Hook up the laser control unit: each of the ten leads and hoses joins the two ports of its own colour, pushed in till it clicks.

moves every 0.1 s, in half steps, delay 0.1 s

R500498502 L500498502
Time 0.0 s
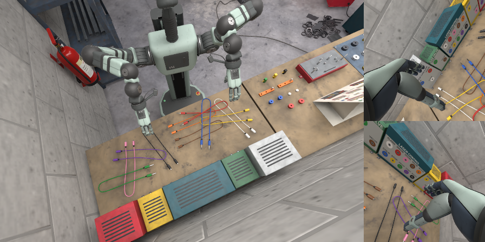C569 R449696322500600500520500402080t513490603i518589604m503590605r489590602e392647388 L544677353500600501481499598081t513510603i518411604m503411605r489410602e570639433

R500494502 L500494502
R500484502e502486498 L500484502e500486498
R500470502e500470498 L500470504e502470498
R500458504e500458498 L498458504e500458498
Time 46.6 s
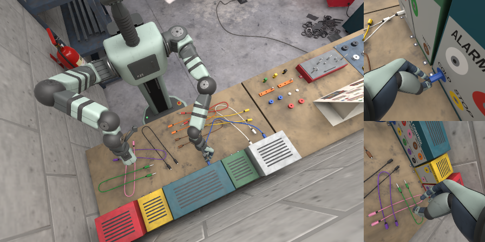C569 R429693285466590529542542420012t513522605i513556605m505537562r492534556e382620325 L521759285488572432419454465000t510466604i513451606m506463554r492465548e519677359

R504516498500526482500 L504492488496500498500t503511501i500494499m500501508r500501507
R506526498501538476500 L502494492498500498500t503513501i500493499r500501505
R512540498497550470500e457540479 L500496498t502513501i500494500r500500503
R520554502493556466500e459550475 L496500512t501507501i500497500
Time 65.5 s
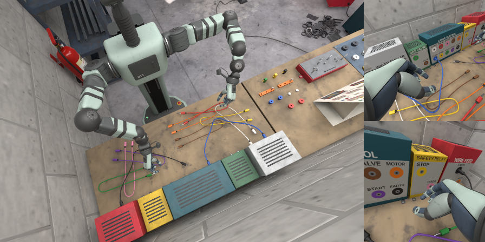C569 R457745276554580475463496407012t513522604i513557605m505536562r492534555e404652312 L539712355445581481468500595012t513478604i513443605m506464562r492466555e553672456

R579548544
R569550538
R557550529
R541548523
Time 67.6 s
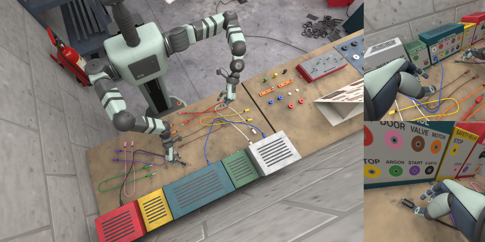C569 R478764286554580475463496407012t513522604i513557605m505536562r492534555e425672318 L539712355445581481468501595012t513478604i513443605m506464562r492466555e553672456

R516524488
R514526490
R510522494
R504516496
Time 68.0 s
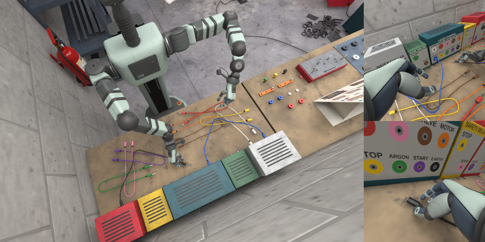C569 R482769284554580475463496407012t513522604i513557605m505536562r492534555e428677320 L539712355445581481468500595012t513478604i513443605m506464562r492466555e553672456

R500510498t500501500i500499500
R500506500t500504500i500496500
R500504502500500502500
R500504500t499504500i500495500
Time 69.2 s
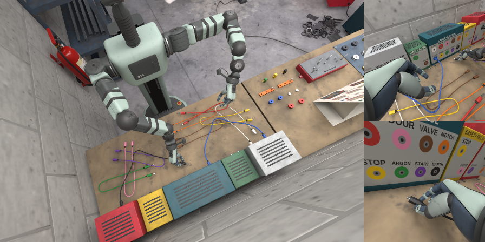C569 R483763283553581475463495407004t513527604i514550605m505536560r492534553e427673319 L539712355445581481468501595012t513478604i513443605m506464562r492466555e553672456

Rr500500498
R498498500m500500497r500500498
hold
R496496500m500500497r500500498
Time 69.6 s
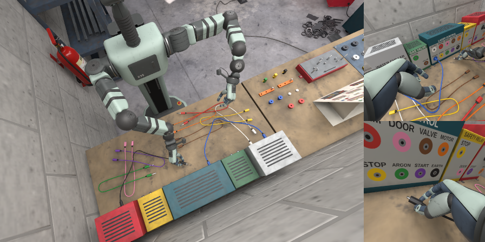C569 R483763283553581475463496407004t513527604i513550605m505537556r492534551e427673319 L539712355445581481468500595012t513478604i513443605m506464562r492466555e553672456

R494484500500502498500
R492468498504506496500
R486446494510518494500m500501498r500501498
R476430487516528490500
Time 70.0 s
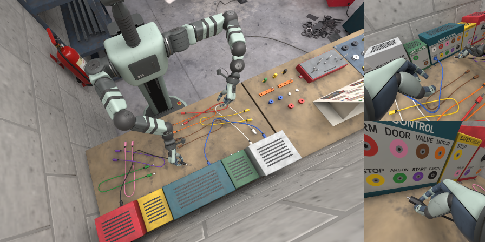C569 R481757282553580474457500410004t513527604i513550605m505537554r492534549e425668318 L539712355445581481468500595012t513478604i513443605m506464562r492466555e553672456

R463424477524542485500
R453432467530552481500
R447462457533558475500t503514496i502488496r500501499
R449498453529558471500t503513496i502489496
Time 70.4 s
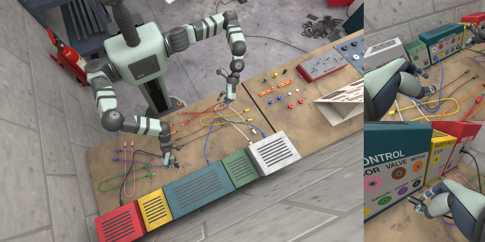C569 R473744275555578471430525433004t513527604i513550605m505538553r492535547e415660313 L539712355445581481468501595012t513478604i513443605m506464562r492466555e553672456

R457530455525552473500t503514496i502487496
R469550459519542478500t502512496i502488496r500501500
R483554470510526486500
R493550478504514490500
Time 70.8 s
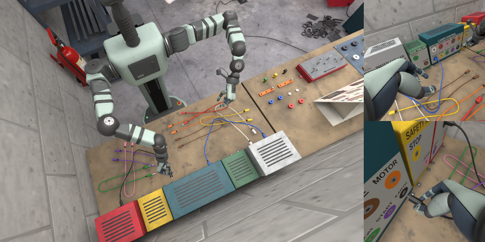C569 R466753266557574465419545463004t515527604i513551605m505538553r492536547e411668312 L539712355445581481468500595012t513478604i513443605m506464562r492466555e553672456

R496534488502506496500
R496520494
R498508498
hold
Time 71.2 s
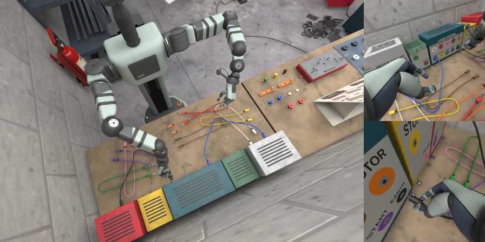C569 R466758264558573464419547466004t515527604i513551605m505538553r492536547e413673312 L539712355445581481468501595012t513478604i513443605m506464562r492466555e553672457

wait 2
R500498500
R504496496
R506496494
R504498496
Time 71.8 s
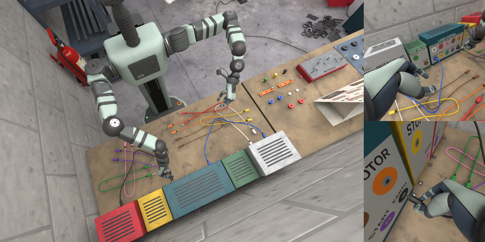C569 R468758263558573464419547465004t515527604i513551605m505538553r492536547e414673313 L539712355445581481468501595012t513478604i513443605m506464562r492466555e553672457

R502498494
R500498494500502498500t500511496
R500498494
R500498494
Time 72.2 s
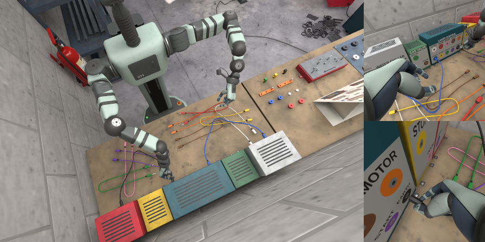C569 R468758261558573463419547466004t514527604i513550605m505538553r492536547e415673313 L539712355445581481468501595012t513478604i513443605m506464562r492466555e553672457

R498498494
R498498492t502514495i503485494
R500496490498500500500t502517494i503482493
R502496488t504519493i504480491
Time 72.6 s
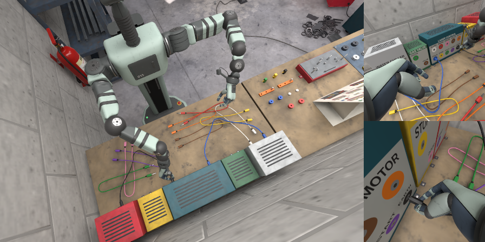C569 R468758260558573464419547466004t513528604i513550605m505538553r492536547e416674313 L539712355445581481468501595012t513478604i513443605m506464562r492466555e553672456

R502496488t504522491i504477489
Rt505524490i505475488
Rt505525489i505474487
hold
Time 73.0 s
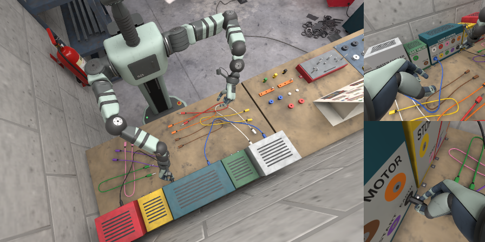C569 R468757260558573464419547466003t512528604i513550605m505538553r492536547e416674314 L538712355445581481468501595012t513478604i513443605m506464562r492466555e553671456

Rt506529486i506470484
R504496490t506532483i507468481
R508496486t507532483i508467480
R508494482
R510494480
R508496484
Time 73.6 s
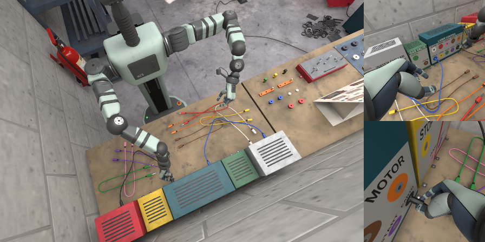C569 R469757259557573464418547466002t512529603i513551605m505538553r492536547e418675315 L538712356445581481468501595012t513478604i513443605m506464562r492466555e553671456

hold
Rt506532483i508466479
hold
Rt504525488i505473486 L498500498
Rt502509497i502490497 L490506492
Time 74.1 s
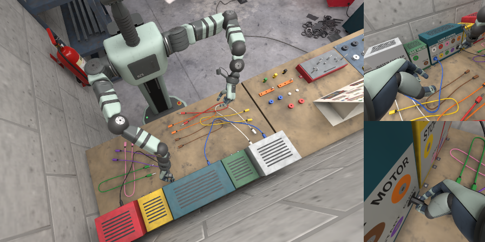C569 R469758258557574464418547466002t510529603i513551605m505538553r492536547e418675315 L538712355445581481468501595012t513478604i513443605m506464562r492466555e553671456

R504494490t501500500i500501500 L478514485500498500500
R502496494t502499500 L463524473498498500500
R498498500500500500500t502498500 L449532461498498500500
R494498508t501498500i500499499 L435542452498498500500
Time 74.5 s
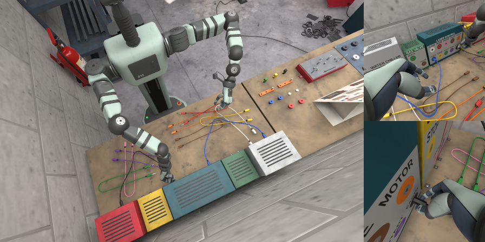C569 R470757257557573463419547466005t511528603i513554606m505538553r492536547e418675315 L532717349445581480467501594012t513478604i513443605m506464562r492466555e555670451

R492496510t501496500i500501499 L425550446
R488490512t501495500i500503499m500500502r500499502 L423552444498498500500
R484478514t501496501m500498504r500498505 L421554444498498500500
R476458517502496500500i500502500m500499506r500498505 L425556446498498500500e509506390
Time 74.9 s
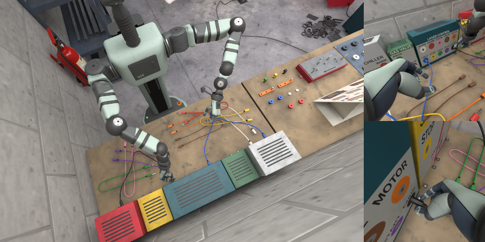C569 R468755259557573464418547466010t512524603i513556605m505537555r492535549e415672313 L516728337445581478466502594012t513478604i513443605m506464562r492466555e559665432

R471438523504490500500m500500505r500498505 L425560446498498500500e501520388
R465418531508476502500m500500503r500499504 L427562446496498500500
R461406535512464504500m500500502e418428488 L427562446496498500500
R455406537516450508500m500500502r500500502e412434496 L433564450
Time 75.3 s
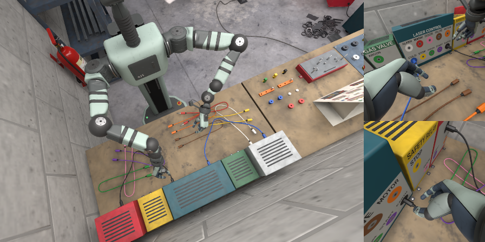C569 R461739266561576477424548456011t512523604i513557605m505536560r492534554e400658310 L501743325445580477464503593012t513478604i513443605m506464562r492466555e558671408

R451406535518438512500i500499500 L439564454498498500500
R451410533518432514500m500500502 L447566463
R451414533516430516500 L457564469498498500500
R449420531513430520500 L471554477
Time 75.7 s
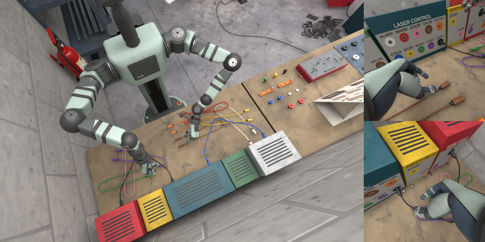C569 R451720274554583515447548430011t512523604i513557605m505536562r492534555e383644312 L489757316446580475463504593012t513478604i513443605m506464562r492466555e550681392

R449424531511428522500 L480544486
R453432529509428522500 L490528494
R455436527505428524500 L496518500
R459446525501430524500e509448526 L500506500
